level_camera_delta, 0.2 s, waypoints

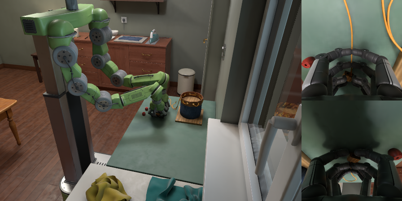R 52 830 1274, 10 93 35, -97 1 25, 11, tips 19 -14 131, 18 14 130, -18 14 130, -18 -14 131. L 72 838 1334, 0 100 2, 97 0 -26, 0, tips 18 6 132, 18 -6 132, -18 -6 132, -18 6 132. Base. Camera 1638, 0 49 87, 100 0 0

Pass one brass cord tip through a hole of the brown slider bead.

R499503500500500500501t500499500i500500501m500506504r500500500 L498500491500500500501t500494496i500508495m500509495r500492495 B500500500
